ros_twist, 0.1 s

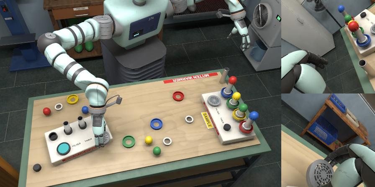R 567 -480 967, 0 0 -100, 80 -60 0, 52, tips 13 5 105, 20 70 105, 5 70 105. L 514 270 1072, 0 0 -100, -100 0 0, 81, tips 13 10 103, 18 -89 104, 3 -90 105. Base. Camera 1020 -585 1806, -52 33 -79, 53 85 0

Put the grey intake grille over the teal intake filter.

right_twist: {linear: {x: -0.101, y: -0.216, z: 0.001}, angular: {x: -0.01, y: 0.02, z: -0.28}}
right_gripper: {position: 0.038}
right_thumb: {thumb_x: 0.000, thumb_y: 0.000, thumb_z: 0.000}
right_index: {index_x: 0.000, index_y: 0.000, index_z: 0.000}
right_middle: {middle_x: 0.000, middle_y: 0.000, middle_z: 0.000}
left_twist: {linear: {x: 0.000, y: 0.000, z: 0.000}, angular: {x: 0.00, y: 0.00, z: 0.00}}
left_gripper: {position: 0.081}
left_thumb: {thumb_x: 0.000, thumb_y: 0.000, thumb_z: 0.000}
left_index: {index_x: 0.000, index_y: 0.000, index_z: 0.000}
left_middle: {middle_x: 0.000, middle_y: 0.000, middle_z: 0.000}
cmd_vel: {linear: {x: 0.000, y: 0.000}, angular: {z: 0.00}}
